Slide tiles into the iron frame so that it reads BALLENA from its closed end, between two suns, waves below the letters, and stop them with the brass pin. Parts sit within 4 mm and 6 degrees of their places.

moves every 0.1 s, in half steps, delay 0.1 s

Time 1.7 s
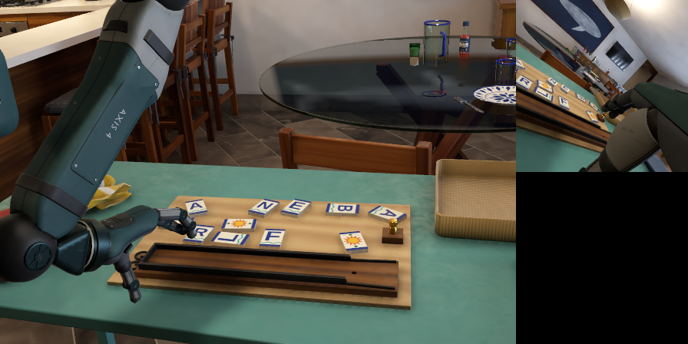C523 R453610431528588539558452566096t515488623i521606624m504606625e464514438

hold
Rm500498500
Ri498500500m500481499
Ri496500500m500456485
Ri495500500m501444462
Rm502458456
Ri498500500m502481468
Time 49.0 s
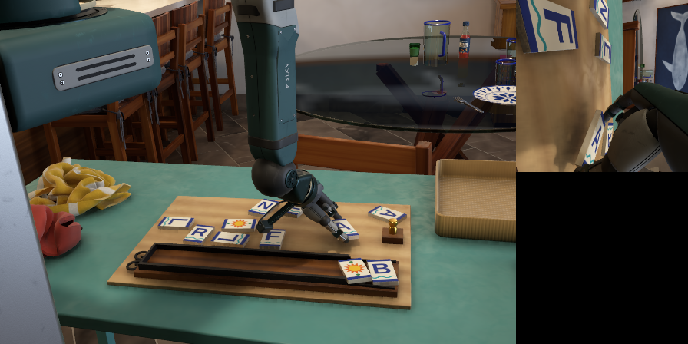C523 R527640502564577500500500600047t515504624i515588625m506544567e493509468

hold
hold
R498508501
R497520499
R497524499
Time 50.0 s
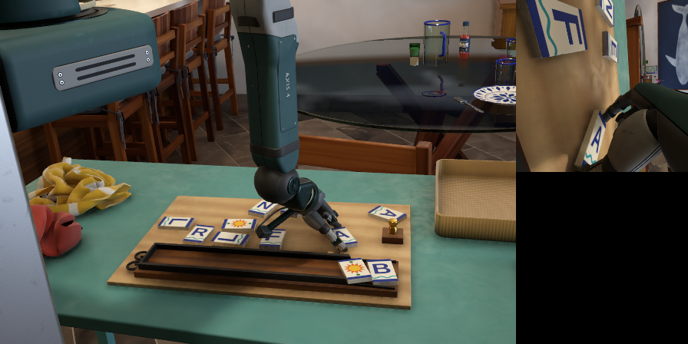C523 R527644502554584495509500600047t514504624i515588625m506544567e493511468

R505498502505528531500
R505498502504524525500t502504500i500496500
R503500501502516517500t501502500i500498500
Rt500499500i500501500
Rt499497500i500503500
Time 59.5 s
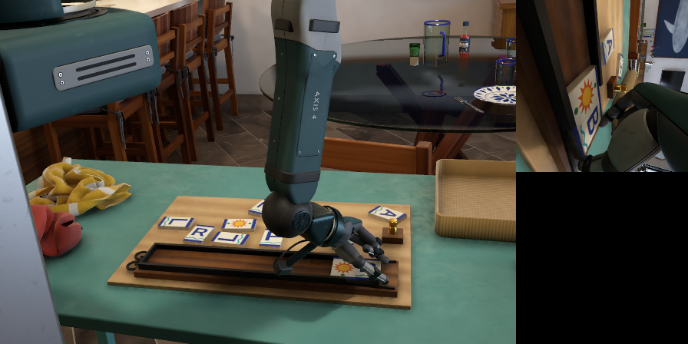C523 R538640464568572483524500597029t515516624i515577625m506543574e508512450

Rt501500500
hold
R500500500
R500498500t502498500i500502500
R506496499t502497500
R511490499500502500500t501497500
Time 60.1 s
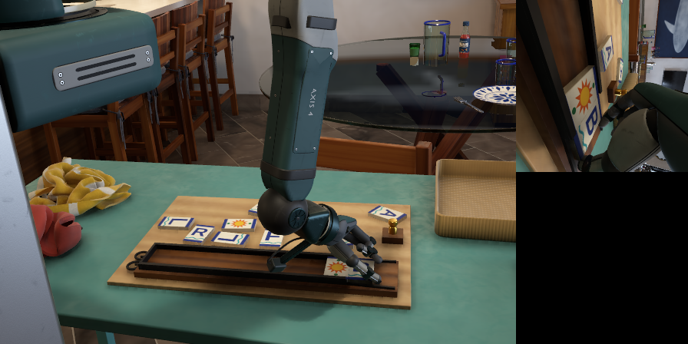C523 R537640464567573483524500597030t515516624i515578625m506543574e508511451

R506476503
R498468513501498502500t499497500i500504500
R490472532501496506500
R483480554503492510500t499495500i500506500
R480490565503492510500
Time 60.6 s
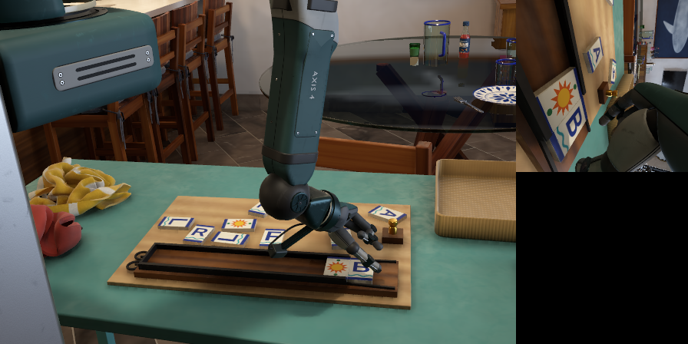C523 R537634469565575485523500597037t516512624i515582625m506543574e506504455

R479496568502492512500t500495500i500505500
R479498568502492512500t500496500
R477498568501492511500t500495500i500505500
R476498569501492511500t500496500
R478500570503494510500t500494500i500505500
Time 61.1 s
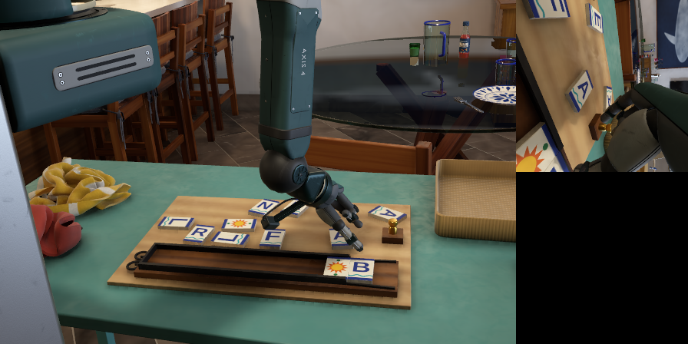C523 R531633488557582491515500599048t515504625i515590625m506543574e499500464

R477506568503494510500i500504500
R478516561501494511500
R484524542
R491530521
R495520507501500502500
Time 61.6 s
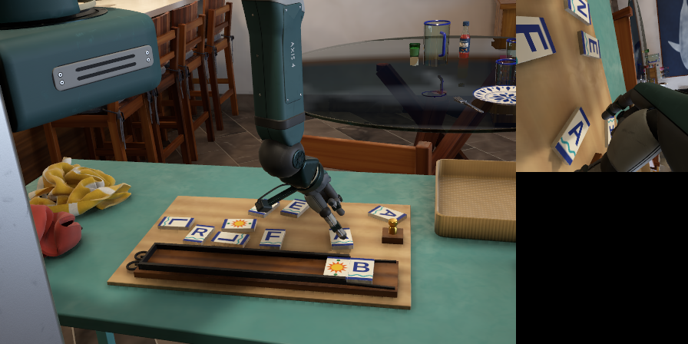C523 R527637501552585494511500599054t515500625i515594625m506543574e494504468

hold
R498500501
hold
R500502500
R500514500
R500526500
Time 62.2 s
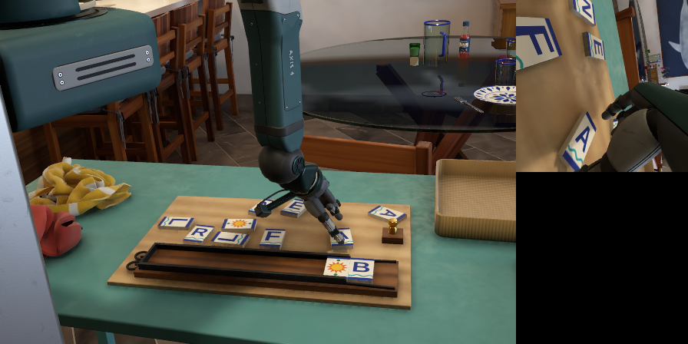C523 R526640502552585494511500599054t515500625i515594625m506543574e493506468

R498526501
R498520501
hold
R500504500
hold
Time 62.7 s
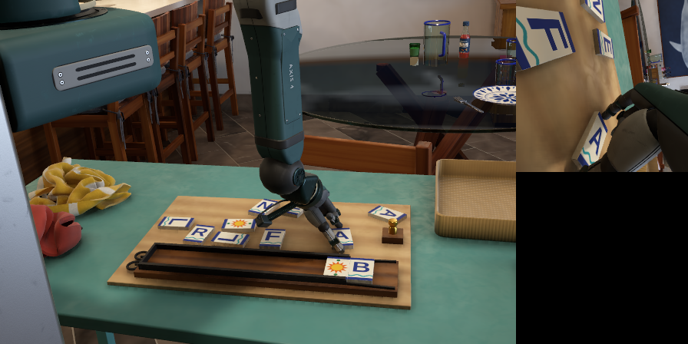C523 R526644502552585494511500599054t515500624i515594625m506543574e493510468

Rt500512500i500488500
hold
R500502500
Rt501502500i501498500m500500499
R499490498m500500497
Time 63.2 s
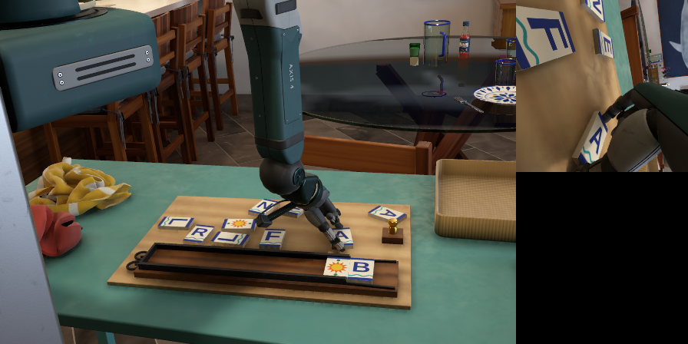C523 R526644502552585494511500599045t514506624i514588625m506543574e493510468

R499472498t501505500i501495500
R506456486501502497500m500500497
R519448463500504496500m500500497
R530460437498508492500m500500497
R540480418499512489500m500500497
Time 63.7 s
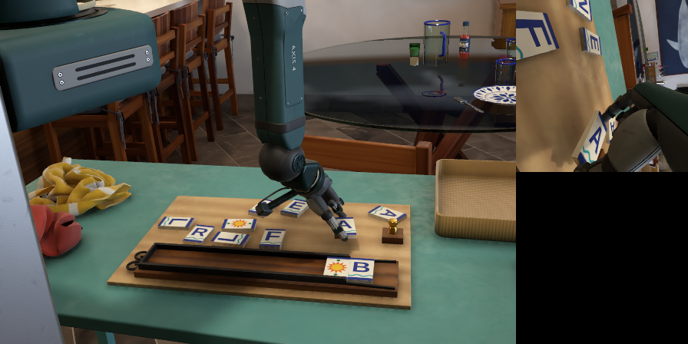C523 R529635494554584493514500599045t515506624i515587625m506544569e497500466

R544496407499514489500
R544502404496514488500
R544502404496514488500
R542504408496514488500
R535508425497512490500
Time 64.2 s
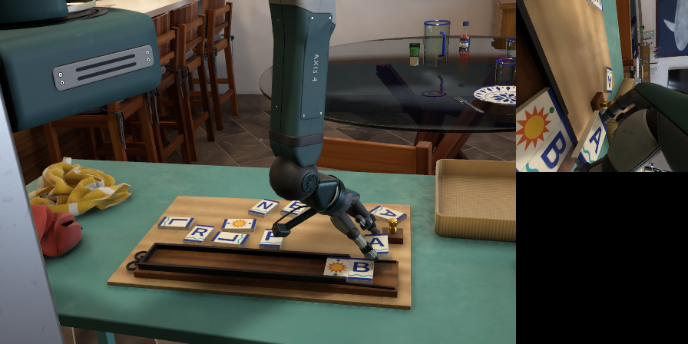C523 R541634470561578484526500596045t515506624i515587625m506544568e508503453

R525516448498510492500
R515514472
R505508488
hold
hold
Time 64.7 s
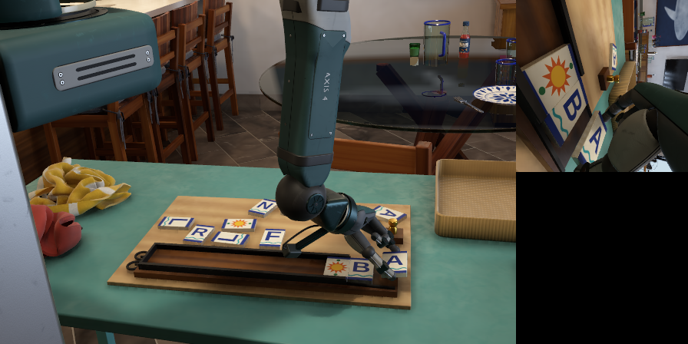C523 R544637463563575480530500595045t515506624i515587625m506544568e510506448

hold
R496510500
R488518499
R480518501500500504500
R478510505501500506500
R474504507501500506500
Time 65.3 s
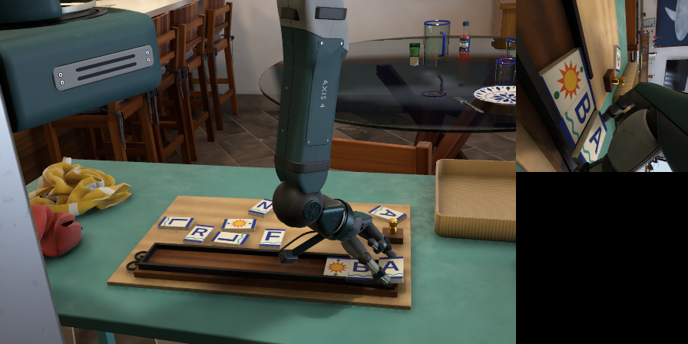C523 R541640463561577481530500595045t515506624i515587625m506544568e509509449

R472502508502500508500
R471500509502500508500
R470500507502500508500
R472498508501500506500
R476500506501500506500
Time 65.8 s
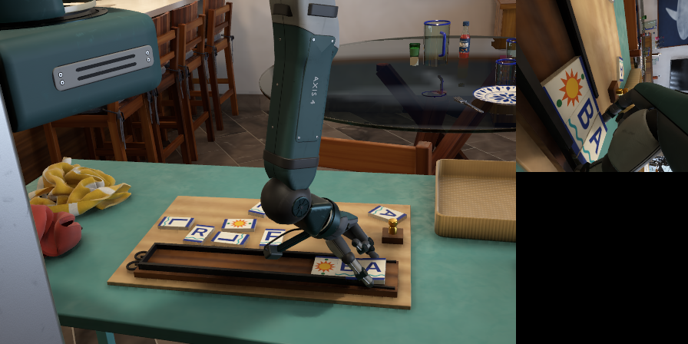C523 R533640465556581482530500595045t515506624i515587625m506544568e507507452

R486500503
R494500501501500502500
hold
R500500500
Rt500504500i500496500
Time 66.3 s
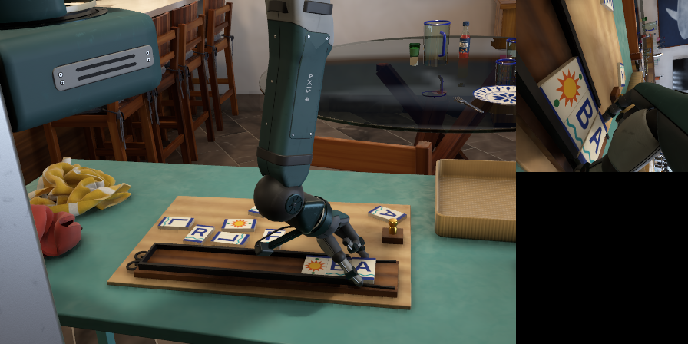C523 R531640466554582483530500595045t515506624i515587625m506544568e507507453

Rt500501500i500499500
Rt500499500i500501500
Rt500497500i500503500
Rt500495500i500505500
Rt500495500i500506500m500500503
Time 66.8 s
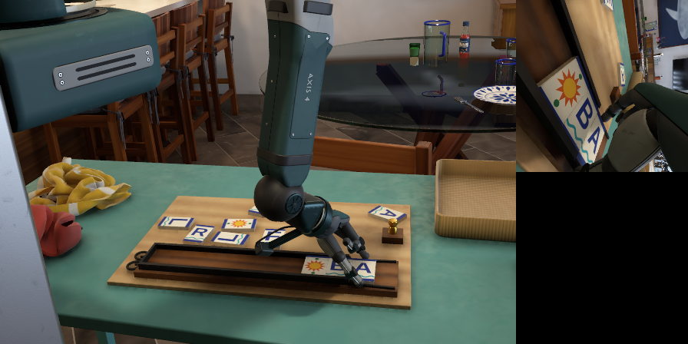C523 R531640466554582483530500595049t515503624i515590625m506544568e507507453

Rm500500505
Rm500500505
R498498501m500500504
R493482504501500502500i500499500
R483468511503500505500t500501500i500498500
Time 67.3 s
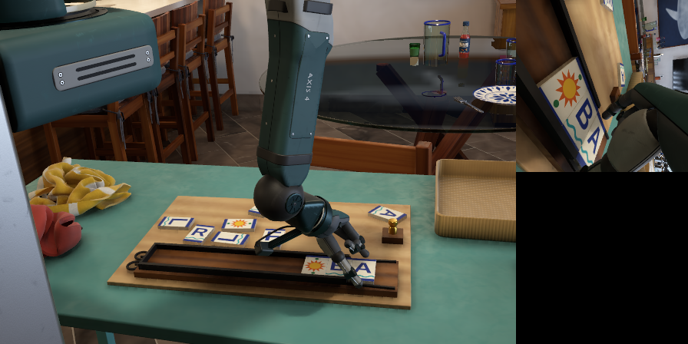C523 R530639466554583483530500595054t515500624i515594625m506543574e507506454

R458470531505498513500t500505501i500494501m500500499
R431482550505498522500t500501500i500499500m500500501
R418492559507498526500
R412496565508498528500t500502500i500499500m500500501
R410498566507498526500i500496500m500500499
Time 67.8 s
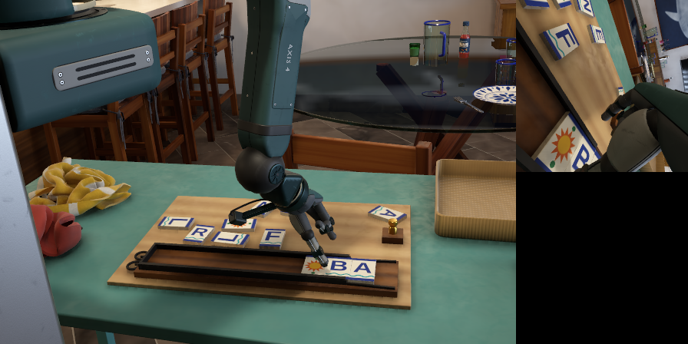C523 R513635479538592488528500596051t515502625i515592625m506543575e498497465

R408498566509498525500i500498500m500500499
R408498566508500523500t500503500i500496500
R407498567508500523500m500500501
R408498566507498521500t500499500i500499500
R408500566507498521500t500503500i500495500m500500499
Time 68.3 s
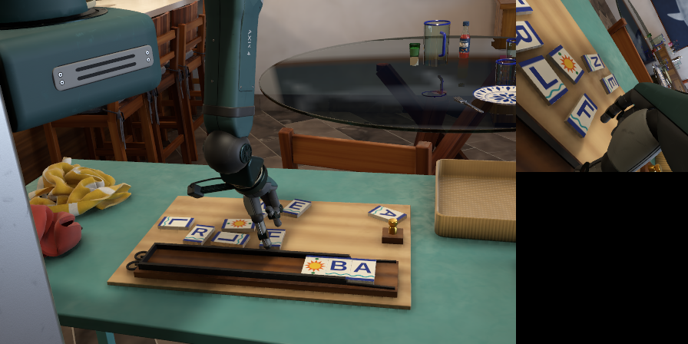C523 R489634496518598495527500596045t515506625i515587625m506543574e480494478

R408500566507500521500t500502500i500499500m500501500
R407498567507502521500i500497500m500500499
R406498566507502521500t500502500m500500501
R407500563506502520500t500503500
R407500565506502520500t501500500i500498500
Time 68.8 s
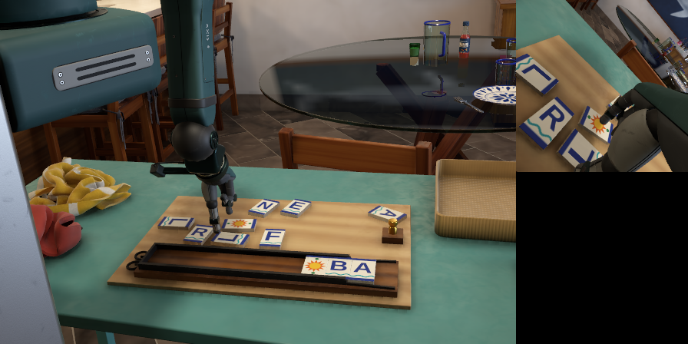C523 R465634513499600500528500596040t515508625i515583625m506544574e461494487

R407500565507504521500t500503500i500495500m500500498
R410504561506504520500i500497500m499500500
R416508556506504520500m500500501
R442518540505504513500t500499500m500500501
R468526521504502507500t500502500i500496500m500500499
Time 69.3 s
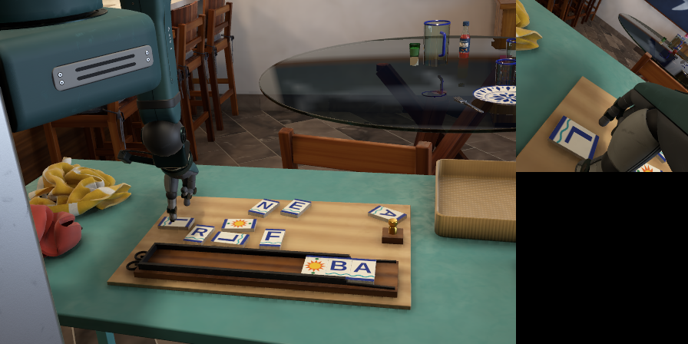C523 R444636528483598505532501595036t515511625i515580625m506543575e446497489

R486518507i500501500m500500499
R494506501t500503500i500497500
Ri500502500m500500501
R500500500
R501502502
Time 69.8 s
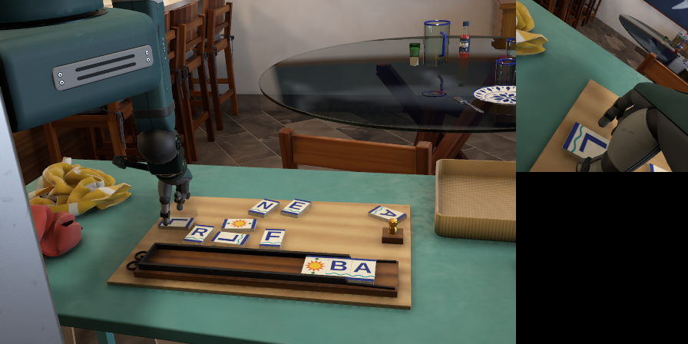C523 R442639529482598506532500595034t515513625i515579625m506543574e445500489

R501514502
R501526502
R501526502500502500500
R501520502t500506500i500494500
R502510499t500512500i500488500
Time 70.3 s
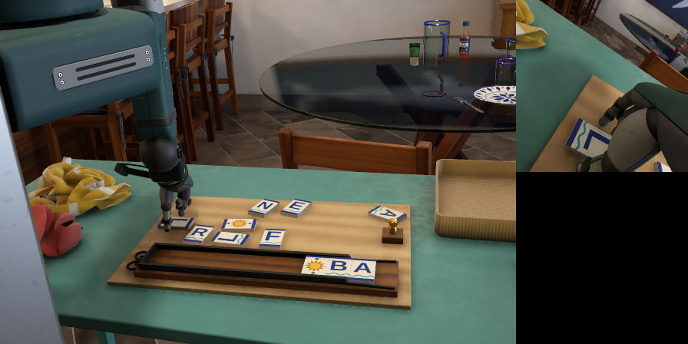C523 R442644530482598506533500595033t515514625i515579625m506543574e445505489

R501504497500500500500t500508500i500492500
Rt500506499m500500499
Rt500507499i501497499m500500497
Rt500508499i501496499
Rm500500497
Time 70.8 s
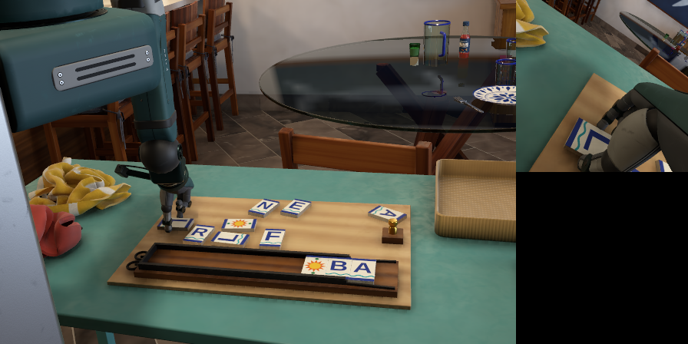C523 R442644529482598506533501595026t515517625i516571625m506544572e445505489

R501502502m500500497
R501502502501498497500m500500497
R499502503498484488500m500500497
R497500504497468477500
R495500503497456468500
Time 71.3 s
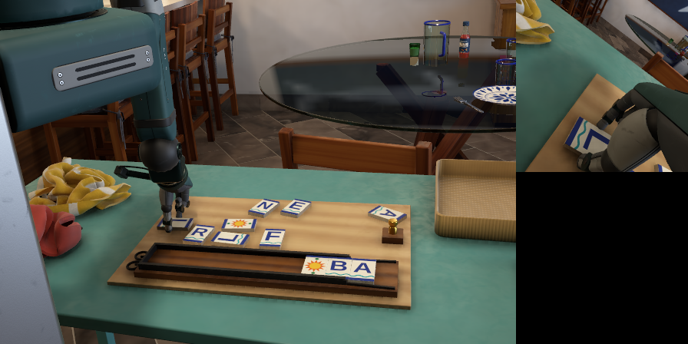C523 R442644529489599502522500598025t517518625i516572625m506544568e444505489

R494502501497450465500
R493502499499448464500t499505499
R492502497503446462500t497505499
R494504497509446461500
R495504496511448460500
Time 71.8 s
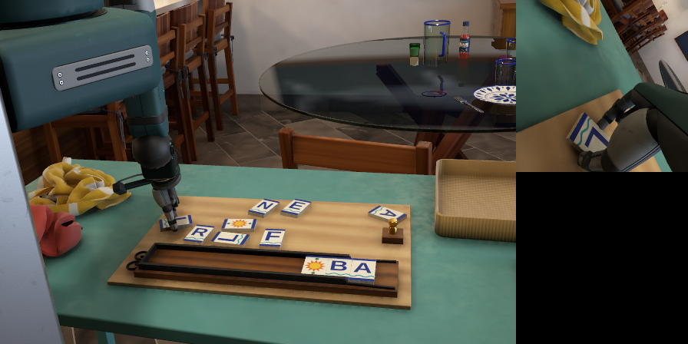C523 R441644530522597506475500597024t517520624i516573625m506544568e441504489

R494506494515450460500
R494506492520454460500
R494506492522460464500
R494506494519470472500t500503500i500496500
R498504496512484485500t500501500i500499500
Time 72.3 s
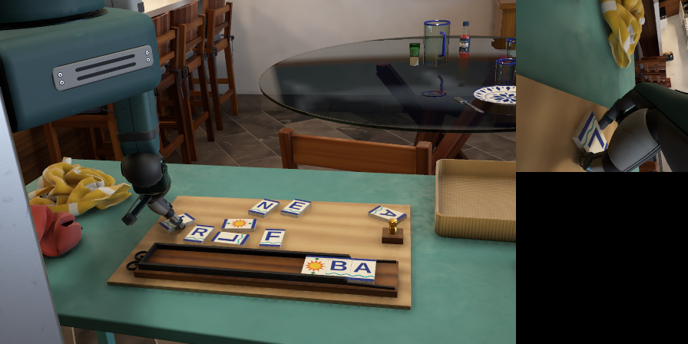C523 R441644529545583533440500580023t515520624i515573625m506544568e438510488

R499502498506494494500t500499500i500501500
R498502501502498499500t500497500i500503500
Rt500494500i500505500
Rt501493500i501507500m500500503
Rt501493500i501507500m500500505
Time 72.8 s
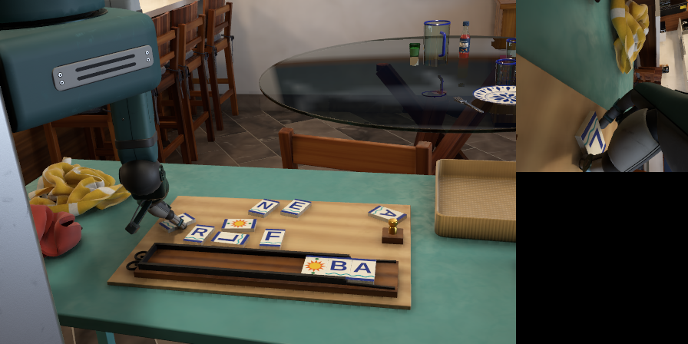C523 R441644529546581537438500579031t514515624i515578625m506543569e437511488

Rt501494500i500506500m500500505
Rt501496500i500505500m500500504
hold
R502498499
R502484499496506505500t501504500i500497500
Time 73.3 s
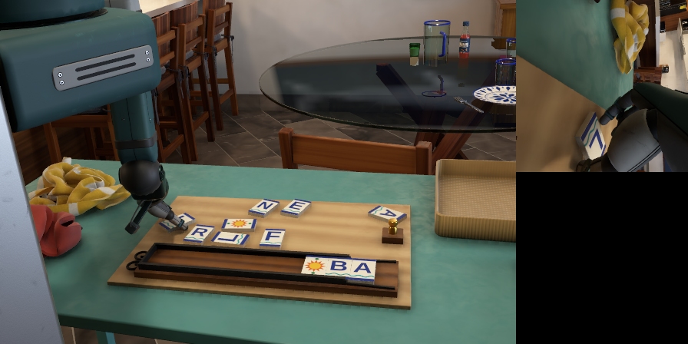C523 R441644529546581536438500579038t515511624i515583625m506543574e437511488

R502468504491514514500t501506500i501495500m500500499
R503470505483528527500t500505500i500496500
R506480506477540537500t500499500i500501500m500501500
R506490508479550543500t500495500i500504500m500500501
R508494507484554542500t500493500i500506500
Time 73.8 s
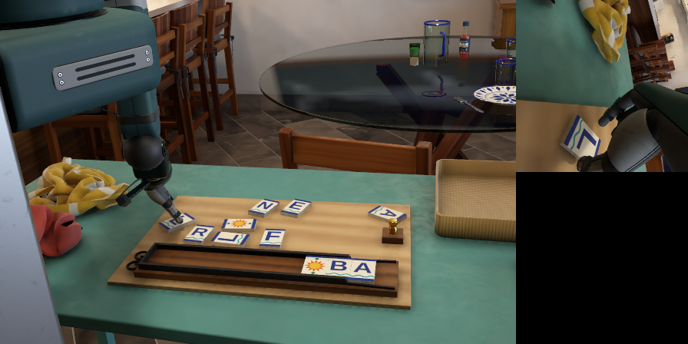C523 R441639529530595513463499593034t515513624i515581625m506544574e440501490

R507496505488554542500
R508498503492556540500t500495500i500504500
R509500500496556540500
R508500498501558540500t500496500i500503500
R507500496507556539500t500498500
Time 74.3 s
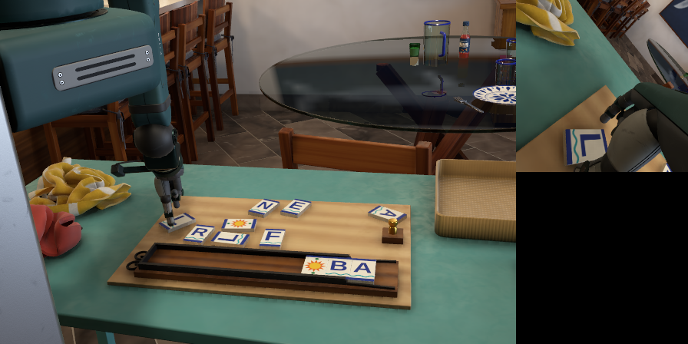C523 R442639530495600501514500599044t515506624i515587625m506543574e444499489

R507502496512556539500t500497500i500503500
R509504495517554541500
R508504494520554542500
R507504492526550541500
R505504493533546541500t500496500i500504500
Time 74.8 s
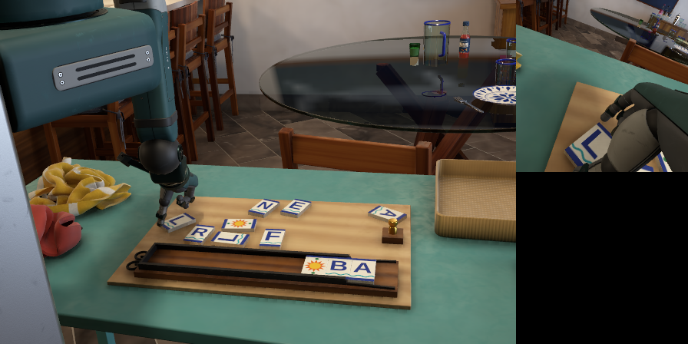C523 R442639529464590526559500581048t516504624i515590625m506543574e446505489

R503506489538542541500
R503508489542536541500
R504508491539528536500
R503506494532520526500
R503502496519510515500
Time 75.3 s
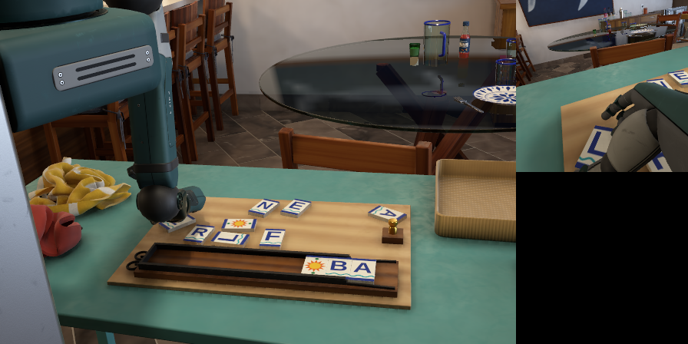C523 R442640529452560564580501560053t516500624i515593626m506543574e447523484

hold
hold
R500502500
hold
R499506503494496494500
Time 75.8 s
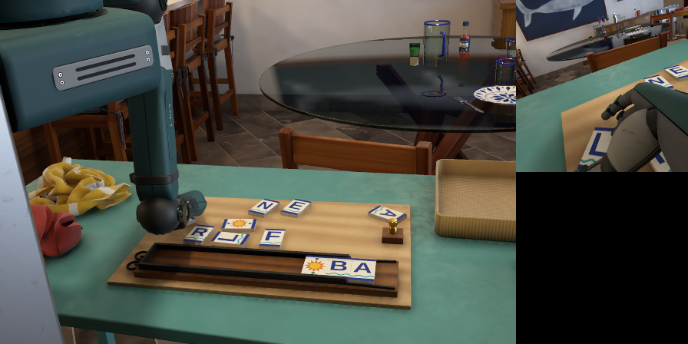C523 R442640528451557566581501559053t516500624i515593626m506543574e447525484

R501512506490494489500
R501518506490494489500
R502520504493496495500
R500518500
R502512499t500506500i500494500
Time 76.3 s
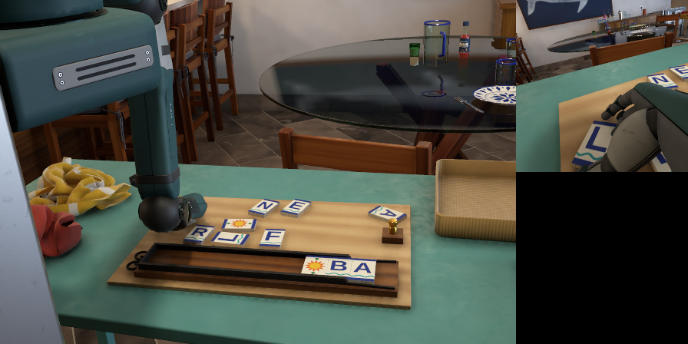C523 R443644529453564561579500562053t516500624i515593626m506543574e447525483

R502506499t500502500i500499500
R502504499t499506500i500495500m500500498
Rt499506500i500495500m500500497
Rm500500497
R500502500t498506500i499494500m500500497
R500502500496498497500t498505500i499494500m500500497
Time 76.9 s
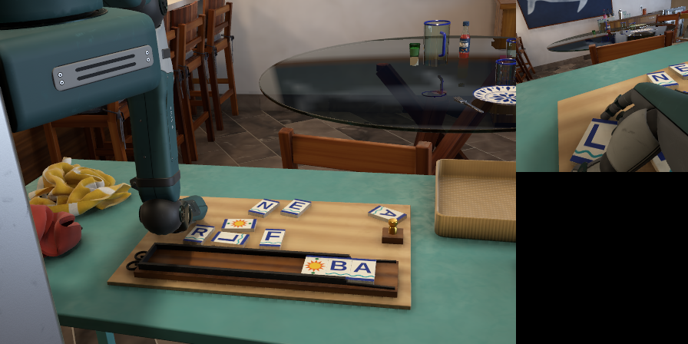C523 R443645529453564561579500562047t517505624i516590625m506543571e447526483

R499500503487492489500
R497498504474484477500t498505500i500494500m500500497
R497496506465474469500
R495496507463466463500
R493496508466460461500t496505500i500494500
